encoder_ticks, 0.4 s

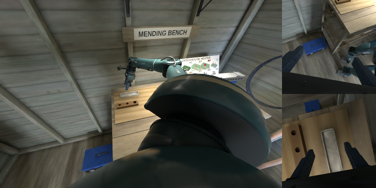R joints 68 67 -77 57 -75 69 -62, 516 -528 119, 24 25 -94, 73 -68 0, 67. L joints 40 78 -19 119 -60 80 -39, 377 246 345, 16 -67 -73, -98 -20 -2, 110. Torso joints 482. Base. Head -57 41. Camera 75 -71 578, 41 -63 -66, -84 -54 0
2823,2811,1176,2698,1192,2838,1339,67,2508,2931,1833,3407,1362,2953,1601,110,482,0,0,2048,1398,2517

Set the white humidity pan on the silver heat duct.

2776,2783,1175,2657,1208,2795,1305,67,2509,2931,1833,3406,1361,2953,1601,110,482,0,0,2048,1398,2517
